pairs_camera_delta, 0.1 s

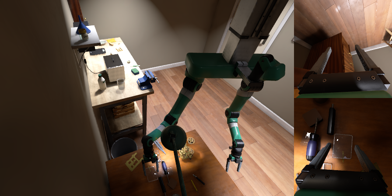R 31 513 988, 12 96 26, -96 17 -20, 80. L 692 583 1147, -1 96 27, 100 1 1, 80. Base. Camera 1845, 1 -72 -70

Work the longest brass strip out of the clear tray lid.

R: position x=-2 y=-4 z=+4 rotation rx=-1.5 ry=+0.3 rz=-0.4 grip=-40 | base forward=+0 left=+0 turn_left=+0.0
